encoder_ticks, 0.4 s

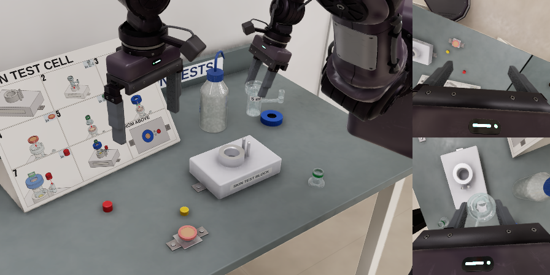R joints 111 44 -117 118 -53 5 99, 453 -90 214, 14 29 -95, 91 -42 1, 53. L joints 17 139 -10 119 -75 46 113, 326 431 413, 0 0 -100, 0 100 0, 110. Torso joints 895. Base. Camera -165 915 844, 51 -66 -56, -78 -63 3
3315,2543,712,3387,1443,2104,3170,53,2247,3625,1938,3397,1190,2572,3330,110,895,0,0,2048

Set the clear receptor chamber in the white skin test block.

3266,2360,739,3290,1478,2154,3063,51,2249,3626,1937,3397,1190,2573,3329,110,894,0,0,2048
